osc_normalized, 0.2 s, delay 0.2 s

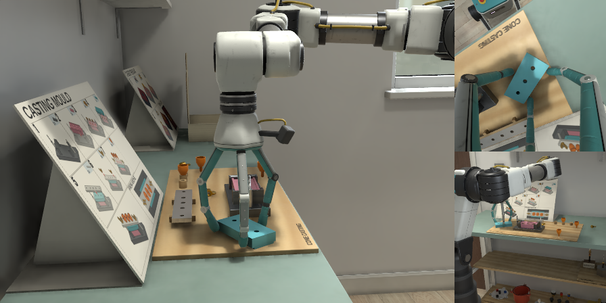R 509 90 26, 0 0 -100, 78 62 0, 79, tips 0 -46 200, 40 23 199, -40 23 199. Base. Camera 473 851 334, 7 -97 -22, -100 -7 -2

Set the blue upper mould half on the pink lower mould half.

[0.000, 0.000, 0.000, 0.000, 0.000, 0.000, 0.33, 0.000, 0.060, 0.000, -0.052, -0.032, 0.000, 0.051, -0.027, 0.000, 0.000, 0.000, 0.000]
